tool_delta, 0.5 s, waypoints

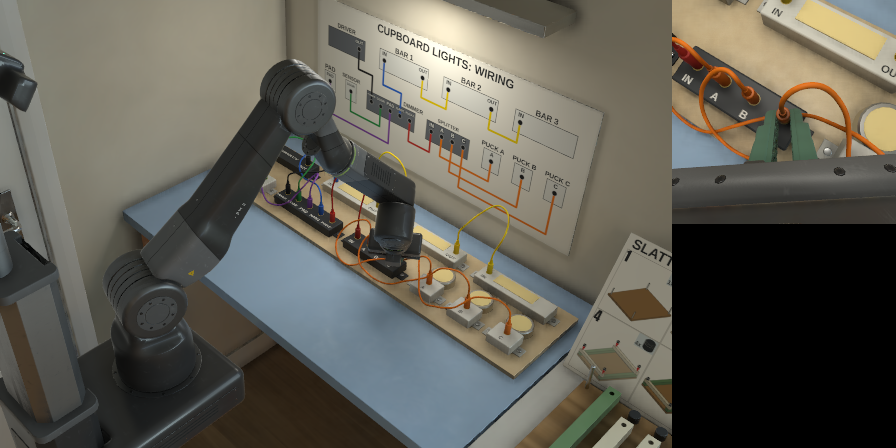R 150 1173 1392, 9 82 56, 99 0 -16, 12. Camera 1233, 1 61 79, 100 -1 0

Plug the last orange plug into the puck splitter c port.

R500500500500499500515
